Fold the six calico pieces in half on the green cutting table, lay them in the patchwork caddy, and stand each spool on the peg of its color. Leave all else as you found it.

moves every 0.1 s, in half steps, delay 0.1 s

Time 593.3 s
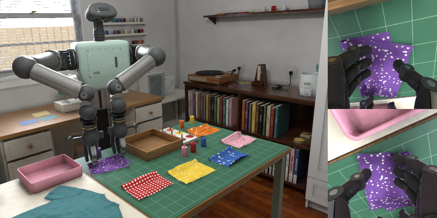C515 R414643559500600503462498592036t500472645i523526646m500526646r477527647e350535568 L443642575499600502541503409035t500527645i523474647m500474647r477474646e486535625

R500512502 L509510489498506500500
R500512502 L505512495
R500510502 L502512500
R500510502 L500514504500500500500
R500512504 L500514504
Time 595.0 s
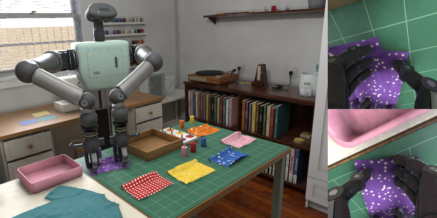C515 R414650559500600502462498593035t500472645i523526646m500526646r477527647e352539568 L445651573499600502538502407035t500527645i523474647m500474647r477474646e484541624

R504500502500496500500 L503500506500498500500
R508500501500494500500t500500501 L505500505500494500500
R510500501500492500500 L505500507500492500500
R514500498502490500500 L507500509500492502500m500499500
R516500498502488500500t500498501 L507500509500490502500
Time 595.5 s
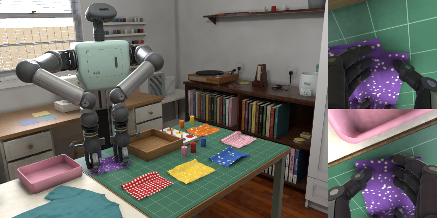C515 R416650558500600502457498590033t500474645i523526646m500526646r477526646e353539568 L445651574498600501542502409035t500528645i523474647m500475647r477474646e486541624

R514502498500488502500t500497501 L509500509500490500500
R514502498500488500500t500496501 L507500509500490500500
R516500498500488500500t500495501 L507500509500488500500
R514500496500488500500 L507500509502488500500
R514502498500488500500t500494501 L509500509502488500500
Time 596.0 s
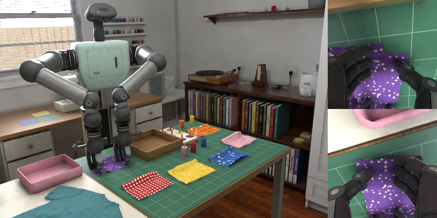C515 R419650557500600502447498585034t500474645i523526646m500526646r477526646e357539568 L447651575498600501552502415036t500528645i523474647m500474647r477474646e489542625

R514500498502488500500 L509500509500488500500t500501501
R516500498502488500500t500494501 L507500509500488500500
R516502498500488500500 L507500509500488500500e504496504
R512502501500490500500t500495501 L509500509500490500500e504498500
R512500501500492500500 L509500507502492500500
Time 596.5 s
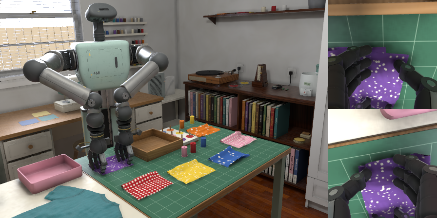C515 R422650556500600502439498579035t500472645i523526646m500526646r477526646e361539568 L449651577498600501561502420037t500528645i523474647m500474647r477474646e491542626

R510502499500494502500 L505500505502492500500
R508502499500494502500 L505500505500494500500t500499500
hold
hold
R502500504502500500500
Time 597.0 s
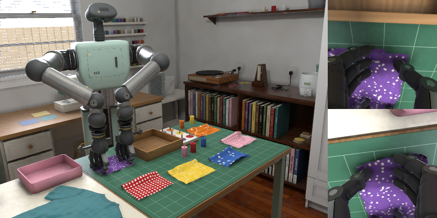C515 R423650555499600502437498578035t500472645i523526646m500526646r477526646e363539568 L449651577498600501563502422036t500528645i523474647m500474647r477474646e492542627

hold
hold
R500502504 L500500504
L499500506t500500499
R497502506500498500500 L497500508
R495502509t500496501 L495500511
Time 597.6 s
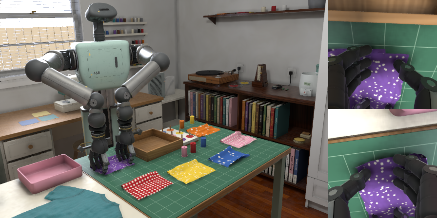C515 R423650556500600502437498577037t500470645i523526646m500526646r477526646e362539568 L449651578498600501563502422037t500528645i523474647m500474647r477474646e492542627

R493502511t500497501 L493500513500498502500
R491502511t500499500 L493500513t500499500
R489502511502498502500t500506499i500498500m500498500r500498500 L493500513500498500500
R487502512t500512497i500496499m500496499r500497499 L494500515t500499500m500501500
R487502512t500514497i500495499m500495499r500496499 L492500515t500495499i500502500m500503500r500502500
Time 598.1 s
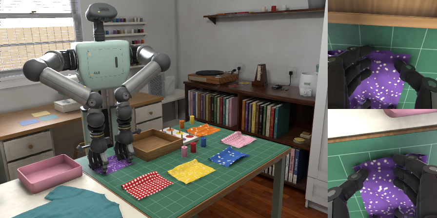C515 R421650557500600502436498577037t500470645i523524646m500524646r477524646e360538568 L447651581498600501564502423037t500529645i523474647m500474647r477474646e493542627

R487502512500498502500 L492500515t500492498i500504499m500504499r500504499
R489500511t500506499r500498500 L491498513500498500500t500490498i500505499m500504499r500505499
R489498511t500502500 L493498513t500493498
R491498509500498500500t500500501r500499501 L493498513500498502500t500498500r500502500
R491498509t500499501i500500501m500500501 L493498513t500506502i500495501m500496501r500496501
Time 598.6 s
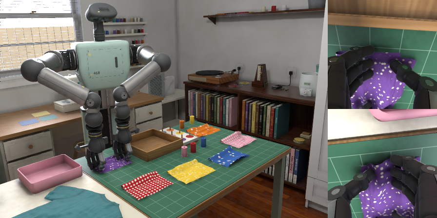C515 R418650560499600502434498576025t500478644i523521646m500521645r477521646e357538568 L445651584497600501565502424025t500521643i523479646m500478646r477479646e494542627

R493498509t500498501r500500501 L495498511500498500500i500495501
R493500509 L495500511
R495500507 L497500508
R495500505 L499500508t500503500
Lt500502500
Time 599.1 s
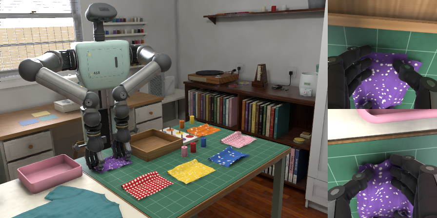C515 R417650561499600502434498575028t500475645i523521646m500521646r477521647e355538568 L444651586498600501566502425035t500528645i523474647m500475647r477475646e494543628

L500500504
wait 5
R500498504 L500496502t500500501
R500494504 L500494502
R500488502 L500488502
R500482502 L500482504500500498500t500499500
R500478504498500500500 L500478504
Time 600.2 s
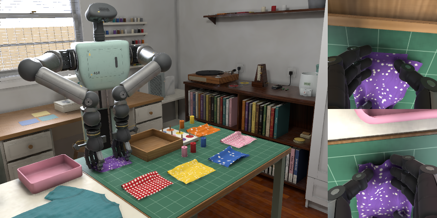C515 R416648561499600502434498575027t500476644i523521646m500521646r477521647e355537568 L444649586498600501566502425036t500528646i523474647m500475647r477474646e495541628

R500476504e502480500 L498476504
R497472508t500498500i500503500m500503500r500502500 L495472507
R493470513498498500500t500496500i500505500m500505500r500505500 L491470511
R490472517 L488472516500500498500
R490474515498500498500r500503500 L486474514
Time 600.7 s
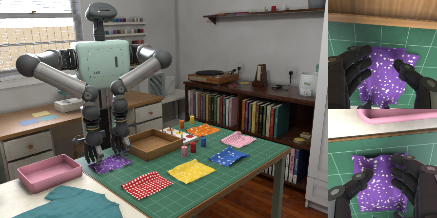C515 R415642563499600501434499575032t500474644i523524647m500524646r477524647e352532568 L443643587499600501566501425036t500528645i523474647m500475647r477474646e495537628

R492480515 L488480514
R493486511 L493486511498500500500
R499490506
R500496504
L500498502
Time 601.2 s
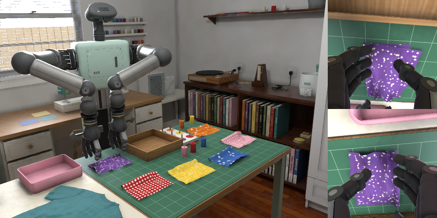C515 R414638565500600500434500575036t500472644i523526647m500526646r477526647e349530568 L440639589500600500566500425036t500528645i523474647m500475647r477474646e495535628

hold
hold
hold
R499500506t500496500i500504500m500504500r500504500 L498500504t500503500i500497500m500496500r500497500
R497500508t500495500i500505500m500506500r500506500 L497502506t500505500i500494500m500494500r500494500
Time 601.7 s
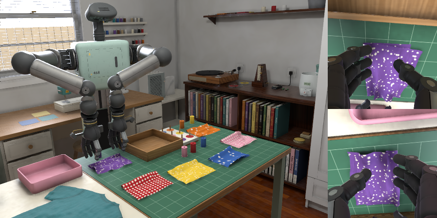C515 R413638565500600500434500575037t500472645i523527647m500526646r477527647e349530568 L440639589499600500566500425037t500528645i523474647m500474647r477474646e495535628

R493502511i500505500r500505500 L491504509500498500500
R491504513 L489506509
R490508515500498500500 L487508512
R488508516 L487510512500498500500
R489510513 L487510512
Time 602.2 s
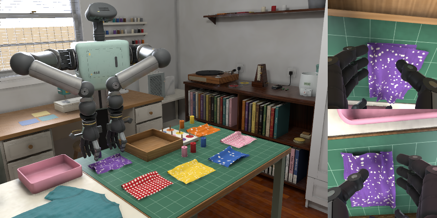C515 R410641568500600500433500574046t500468644i523532647m500531647r477531647e347531568 L437641592500600500567500426046t500533645i523468647m500469647r477469647e493537627

R491510511 L491510509
R493510511500498500500 L495512507
R497510508 L498512504
R498512504 L498512504
R500514502 L500512504
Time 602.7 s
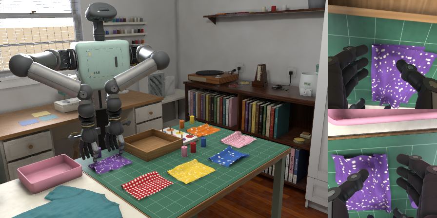C515 R409644570500600500433500574046t500468644i523532647m500531647r477531647e346533568 L435645592500600500567500426046t500533645i523468647m500469647r477469647e492540627

R500514502 L500514504
R500514504 L500514504
R500514504 L500514502
R500514502 L502514502
R500512502 L500514502
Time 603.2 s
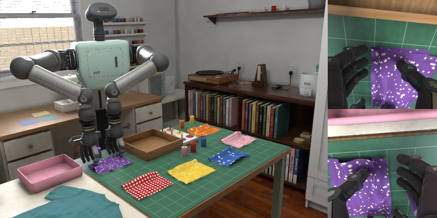C515 R409649570500600500433500574046t500468644i523532647m500531647r477531647e347536568 L435649593500600500567500426046t500533645i523468647m500469647r477469647e491543626

R500512502 L500512502
R500510502 L500508502
R500506502 L502506504
hold
Rt500499501
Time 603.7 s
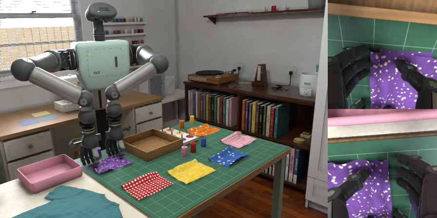C515 R409650570500600500433500574046t500468645i523532647m500531647r477531647e347537568 L435651593500600500567500426047t500533645i523468647m500469647r477469647e491544626

hold
Rt500499501 Lt500500499
Rt500501500i500498500m500498500r500498500 Lt500498500i500502500m500502500r500502500
Rt500504500i500495500m500495500r500495500 Lt500495500i500505500m500505500r500505500
R502502502t500505500
Ri500495500m500495500r500495500 L500500504t500495500i500505500m500505500r500505500
Rt500505500i500495500m500495500r500495500 Lt500494500i500505500m500505500r500505500
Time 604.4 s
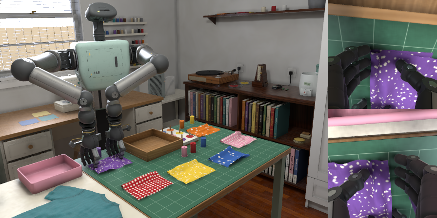C515 R410650569501600500433501574038t500470645i523526647m500526647r477527647e348537568 L435651592500600500567500426039t500531645i523473647m500474647r477474646e491544626

Rt500505500i500495500m500495500r500495500 Li500505500m500505500r500505500
Rt500505500i500495500m500495500r500495500 Lt500494500i500505500m500505500r500505500
Rt500505500i500495500m500495500r500495500 Lt500499499i500505500m500505500r500505500
Rt500501500i500495500m500495500r500495500 Li500505500m500505500r500505500
Ri500495500m500495500r500495500 Li500505500m500505500r500505500
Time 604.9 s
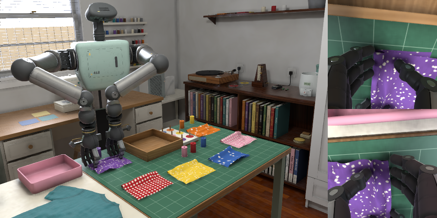C515 R410650569501600499433501574029t500472645i523520647m500520647r477520647e348537568 L435651593500600500567500426031t500530645i523480647m500481647r477480647e491544626

Ri500495500m500495500r500495500 Li500505500m500505500r500505500
Ri500495500m500495500r500495500 Li500505500m500505500r500505500
Ri500495500m500495500r500495500 Li500505500m500505500r500505500
R498502504t500501500i500495500m500495500r500495500 Li500506500m500505500r500505500
Ri500495500m500495500r500495500 Lm500506500r500505500
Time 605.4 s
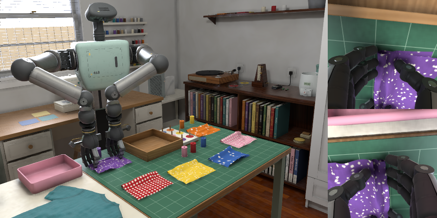C515 R410650570501600499433501574023t500471645i523512647m500512647r477512647e348537568 L435651593499600500567501426023t500529645i523484647m500488647r477488647e491544626

Ri500495500m500495500r500495500 Li500507499m500506500r500505500
Ri500495500m500495500r500495500 L504502500i500507499m500506500r500505500
Ri500495500m500495500r500495500 Li500507500m500506500r500505500
Rt500501500i500495500m500495500r500495500 Lm500506500r500505500
Ri500495500m500495500r500494500 Li500507499m500506499r500505499
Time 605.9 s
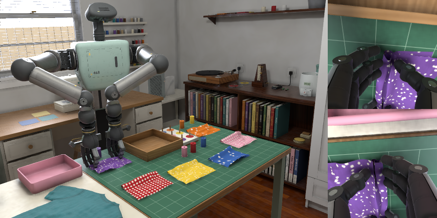C515 R409650570501600499433501574017t500471645i523506647m500506647r477506647e348537568 L435651593499600501567501426016t500529645i523488648m500496647r477494647e491544626

Ri500494500m500495500r500494500 Li500508499r500506500
Rt500503499i500499499m500499499r500499499 Li500508499
Rt500507498i500498498m500498498r500498498 Li500507499
Rt500511498i500497498m500497498r500497498 Li500508499m500501500
Rt500510498 Li500502499m500499500
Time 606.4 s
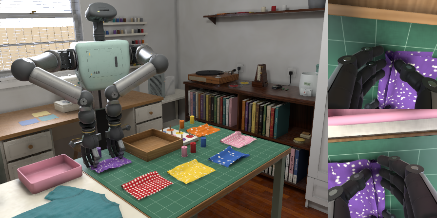C515 R409650570501600500433501574007t500476644i523500645m500501645r477501645e348538568 L435651593500600501567501426012t500529645i523494648m500500646r477500647e491544626

Lt500497500i500503499m500501500r500502499
Ri500498500m500498500r500498500 Lt500493499i500505498m500503499r500504498
Rt500505499m500497500 Lt500492498m500504498
Rr500498500 Lt500493498i500505497m500504498
Rt500505499i500498499r500498499 Lt500495499i500504498
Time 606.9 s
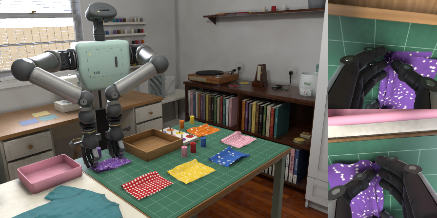C515 R409650569500600500433500574004t500479644i523498645m500500646r477499645e348538568 L435651593500600500567500426004t500523643i523499646m500502645r477503645e491544626

Rt500505499m500496498r500498499
Rr500498499 L500498504
R502500502t500504499i500499500
Ri500499500r500498500 L498500504t500496499
hold
Rt500504499
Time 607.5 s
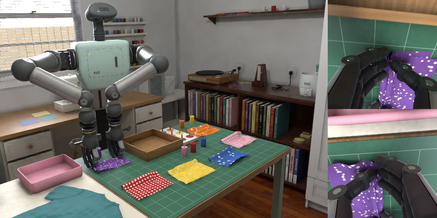C515 R410650569500600500433500574001t500481643i523497645m500500646r477498645e348538568 L435651593500600500567500426003t500522644i523501644m500502645r477503645e491544626

R502500502
L500500504
L499500506
R502500502 Le494494497
hold
R502500502
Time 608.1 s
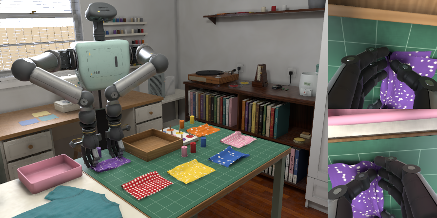C515 R410650569500600500433500574001t500481643i523497645m500500646r477498646e348537568 L435651593500600500567500426003t500522644i523501644m500502645r477503645e490543626

L500500504i500501500
R504500502
L498498504
hold
R504500500 L500500504
L500500504
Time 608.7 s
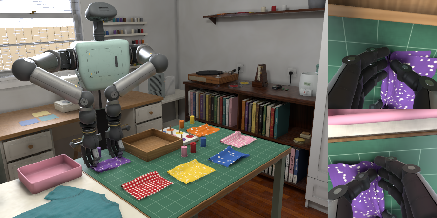C515 R410650569500600500433500574001t500482643i523497645m500501646r477498646e349537568 L434651594500600500567500426003t500522644i523502644m500502645r477503645e490543626

hold
hold
Rt500505499i500499500m500494498r500497499 Lt500495499i500501500m500503499r500501499
Ri500498500 Lt500494499m500504499r500502499
Rt500506498i500498499r500497498 Lt500494498
Rt500506498 Lt500494498i500502500m500504498
L500500504
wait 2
R502500502
R502498502 L500498502
R502496502500500498500 L500494502
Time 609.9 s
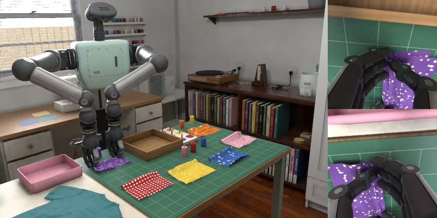C515 R410650569500600500433500574000t500483643i523495644m500501647r477496645e349537568 L434651594500600500567500426001t500521643i523504644m500501646r477505644e490543626

R502492502502500498500 L500492502498500502500
R500488502 L502490500
R500486504502502498500 L502486498498500502500t500496499
R502486504r500499500 L502484498498500502500
R502484502 L502484498
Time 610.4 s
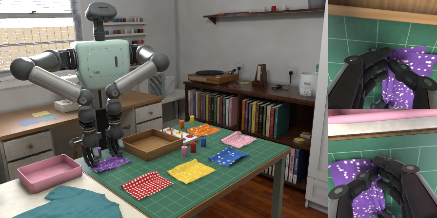C515 R410648569502600502433500574000t500483643i523495644m500501647r477495644e347536568 L434648593498600499567500426000t500519643i523504644m500501646r477505644e492542627

R504482500 L506484497498500500500
R506480497502500498500 L507480495
R507478495 L507478493498500502500
R509476493 L509478493
R511476491 L511476493
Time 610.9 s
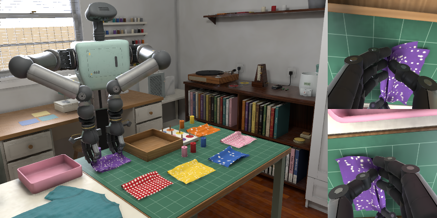C515 R412642567503600503433500574000t500483643i523495644m500501647r477495644e346534568 L436643591497600498567500426000t500519643i523504644m500501646r477505644e495539628

R513476490 L511474491
R513476490 L511474491
R511476491 L511476491
R509482493e512486501 L509482493
R505488495 L506488497
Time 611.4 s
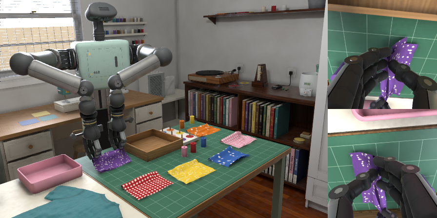C515 R415637564503600503433500574000t500483643i523495644m500501647r477495644e348530568 L439637588497600498567500426000t500519643i523504644m500501646r477505644e496535628

R504492500 L504492502
L502496502498500500500
R500498502
hold
hold
hold
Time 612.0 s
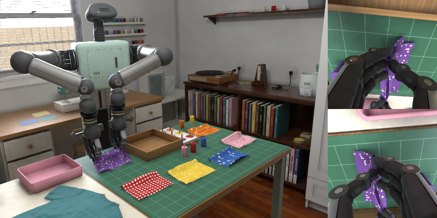C515 R415636564503600503433500574000t500483643i523495644m500501647r477495644e348529569 L439637588497600497567500426000t500519643i523504644m500501646r477505644e497535629

R502490500 L502490502
R502480498 L504480498
R505470495 L505470493
R507464493502500498500 L507464491
R511456491 L509456491
R513452490 L513454490500500502500
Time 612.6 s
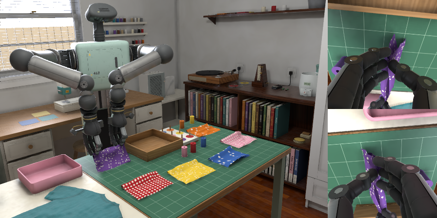C515 R416630562504600503433500574000t500483643i523495644m500501647r477495644e347526569 L440630586497600497567500426000t500519643i523504644m500501646r477505644e497530629

R515452490 L515452490e507468507
R517456492 L517456492
R523456493 L521456493
R532458496 L532458496e514462514
R547458503 L547458503e523450523
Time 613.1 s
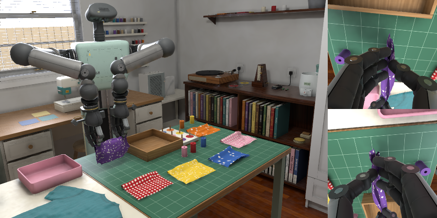C515 R422617559504600503433500574000t500483643i523495644m500501647r477495644e351520570 L446617583496600497567500426000t500519643i523504644m500501646r477505644e501521632

R559460509 L559458509e534458530
R564466515 L564468517e542474533
R565474519 L565476520
R563486525 L563486525
R560496529e561496509 L560494527
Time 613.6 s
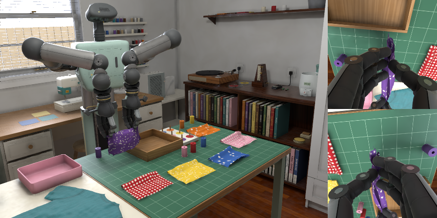C515 R439609563504600503433500574000t500483643i523495644m500501647r477495644e366516571 L463610586496600497567501426000t500519643i523504644m500501646r477505644e512513642

R558498531e562484515 L558500531
R560498533e560482517 L561500535
R559498539e562494517 L561500539
R559498541 L561498541
R562500545 L563500543
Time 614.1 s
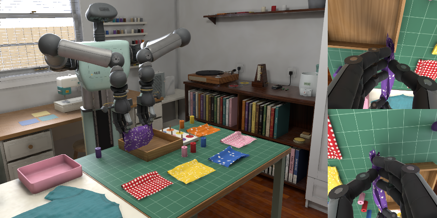C515 R455609572504600503433500574000t500483643i523495644m500501647r477495644e382513575 L479610596496600497567501426000t500519643i523504644m500501646r477505644e525513654

R562500547 L562500547500500498500
R565500553 L565500553
R563500555 L563500555
R559500553 L559500553e538502564
R550500548 L550500548e529498557
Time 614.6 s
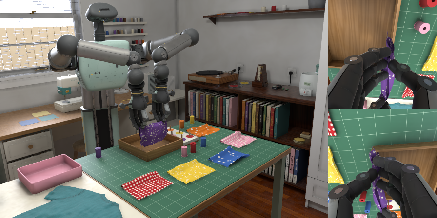C515 R471610584503600503433500574000t500483643i523495644m500501647r477495644e399516582 L495611608496600497567500426000t500519643i523504644m500501646r477505644e536514671

R537500538500500498500 L537500538
R523500525 L523500525
R510500513 L510500513
hold
hold
